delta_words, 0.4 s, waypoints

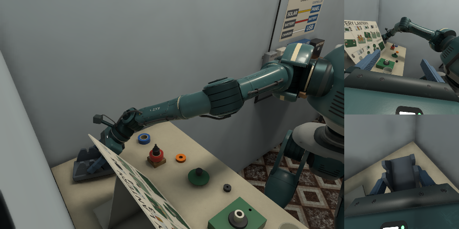R -273 554 566, -72 66 -21, -28 0 96, 73. L 385 334 219, -67 7 74, 73 -7 68, 110. Base. Camera 607, 0 55 84, 100 1 0

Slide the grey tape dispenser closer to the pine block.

R right 9 down 8 near 5 cw 4 close 10 L right 1 tipaway 0
